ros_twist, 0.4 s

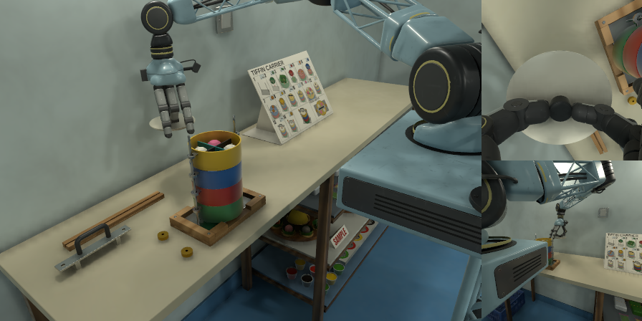R 757 109 217, -4 2 -100, -88 48 5, 22, tips 0 -25 158, 30 97 176, 0 20 159, -30 95 176. Base. Camera -72 759 592, 59 -67 -45, -76 -64 -4

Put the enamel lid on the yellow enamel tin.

twist: {linear: {x: -0.159, y: 0.030, z: 0.159}, angular: {x: 0.00, y: -0.02, z: 0.02}}
gripper: {position: 0.007}
thumb: {thumb_x: 0.000, thumb_y: 0.000, thumb_z: 0.000}
index: {index_x: 0.000, index_y: 0.000, index_z: 0.000}
middle: {middle_x: 0.000, middle_y: 0.000, middle_z: 0.000}
ring: {ring_x: 0.000, ring_y: 0.000, ring_z: 0.000}
cmd_vel: {linear: {x: 0.000, y: 0.000}, angular: {z: 0.000}}
